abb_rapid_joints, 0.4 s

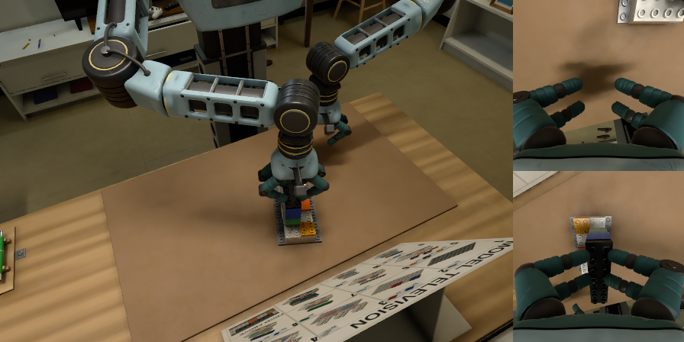R joints 71 25 -82 82 -108 88 -14, 513 -92 127, 1 -2 -100, -33 -94 1, 20, tips 19 -17 109, 19 19 109, -19 15 108, -19 -17 109. L joints 75 30 -103 112 -110 77 -24, 360 60 78, 0 0 -100, -34 -94 0, 36, tips 19 26 110, 19 -26 110, -19 -26 111, -19 26 110. Torso joints 741. Base. Camera 879 -294 682, -62 22 -75, 39 92 -5
T_ROB_R: MoveAbsJ [71.0,24.9,-81.6,82.1,-107.9,88.3,-14.3], vmax, fine, tool0;
T_ROB_R: g_MoveTo 19.6;
T_ROB_R: Set_thumb [18.6,-17.2,108.6];
T_ROB_R: Set_index [18.6,18.6,109.4];
T_ROB_R: Set_middle [-18.6,15.2,107.8];
T_ROB_R: Set_ring [-18.6,-17.0,108.6];
T_ROB_L: MoveAbsJ [75.4,30.2,-103.0,112.5,-110.0,76.7,-23.7], vmax, fine, tool0;
T_ROB_L: g_MoveTo 35.7;
T_ROB_L: Set_thumb [18.7,26.0,110.2];
T_ROB_L: Set_index [18.6,-25.9,110.2];
T_ROB_L: Set_middle [-18.6,-26.3,110.7];
T_ROB_L: Set_ring [-18.6,25.9,110.1];
Set_torso [740.8];
Set_base [0.0,0.0,0.0];

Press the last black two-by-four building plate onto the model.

T_ROB_R: MoveAbsJ [70.7,24.8,-81.7,81.9,-108.0,87.9,-14.3], vmax, fine, tool0;
T_ROB_R: g_MoveTo 4.5;
T_ROB_R: Set_thumb [18.6,-7.8,102.5];
T_ROB_R: Set_index [18.6,1.6,97.3];
T_ROB_R: Set_middle [-18.6,3.4,100.0];
T_ROB_R: Set_ring [-18.6,-1.0,96.6];
T_ROB_L: g_MoveTo 35.6;
T_ROB_L: Set_thumb [18.7,26.5,110.2];
T_ROB_L: Set_index [18.6,-26.6,110.3];
T_ROB_L: Set_middle [-18.6,-26.5,110.7];
T_ROB_L: Set_ring [-18.6,27.4,110.4];
